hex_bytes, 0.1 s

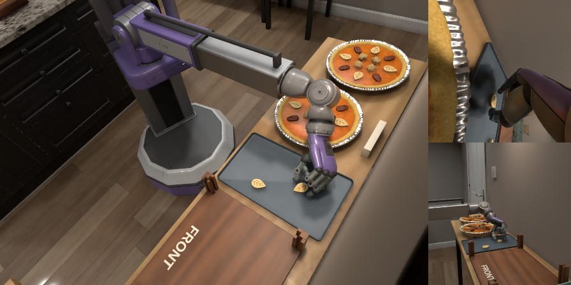R 117 680 335, -60 73 -31, 46 0 -89, 19, tips 15 21 122, 15 74 123, 6 36 86, -8 31 79, -18 33 71. Base. Camera 1543, -14 80 58, 99 17 0

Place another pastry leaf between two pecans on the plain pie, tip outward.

800800800800800800CAD800800800800800800800800800800800800800800800800800800
